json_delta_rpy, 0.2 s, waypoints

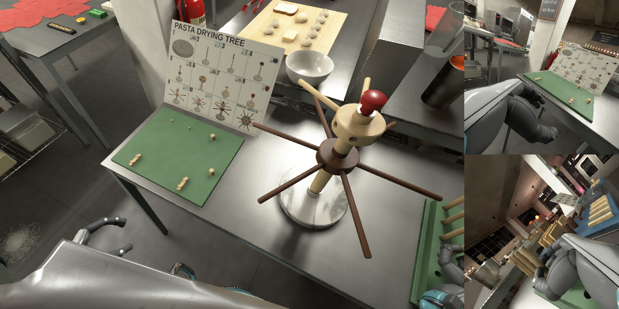R 380 -437 106, 100 3 0, 3 -100 0, 0, tips 18 34 105, 19 56 107, 6 43 71. L 202 324 61, 60 -62 -50, -71 -70 1, 54, tips 15 -12 124, 21 -81 125, 4 -81 125. Base. Camera 113 20 635, 56 16 -81, 27 -96 0

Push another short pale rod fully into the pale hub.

{"right": {"position": {"x": 0.0, "y": 0.0, "z": 15.3}, "thumb": {"thumb_x": 0.0, "thumb_y": 6.7, "thumb_z": -1.9}, "index": {"index_x": 1.3, "index_y": -6.8, "index_z": -2.9}, "middle": {"middle_x": 0.0, "middle_y": 0.0, "middle_z": -2.2}}, "left": {"thumb": {"thumb_x": 0.3, "thumb_y": -0.3, "thumb_z": 0.0}, "middle": {"middle_x": 0.1, "middle_y": -0.3, "middle_z": 0.0}}}
